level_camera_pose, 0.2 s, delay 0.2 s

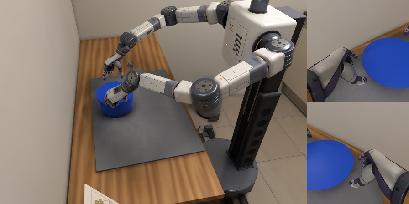R -235 801 1172, 4 96 -27, -98 -1 -18, 56, tips 15 -2 125, 15 95 126, 6 44 74, -10 41 65, -22 39 59. L -193 802 950, -6 96 27, 98 1 19, 52, tips 17 -1 125, 15 -94 126, 6 -44 73, -10 -40 65, -21 -39 58. Base. Camera 935, -1 64 77, 100 1 0
R441700543504596473402499482056t500500500i500500500m500500500r500500500l500500500 L452700487494596527598501519052t500500500i500500500m500500500r500500500l500500500 B500500500

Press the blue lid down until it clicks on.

R444684556504596473402499482063t500496500i500505500r500499501 L459684476494596527598501519063t498508499i500493499m500500501r500500501l500500501
